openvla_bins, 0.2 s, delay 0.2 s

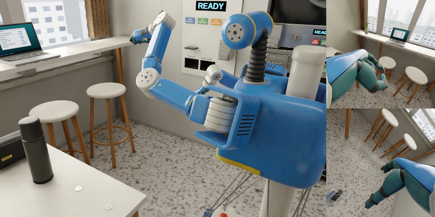R 211 -1 1438, 18 94 30, -81 -3 58, 96, tips 15 -12 123, 21 106 124, 4 106 125. L -121 -338 1313, -14 28 95, 98 -9 18, 10, tips 18 -29 107, 18 -64 108, 6 -45 66. Base. Camera 679, 0 -91 -42

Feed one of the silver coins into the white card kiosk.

128 128 128 128 128 128 255 128 128 128 128 128 128 128 128 128 128 128 128 128 128 128 17 128 128 128 128 128 128 128 128 128 162 89 103
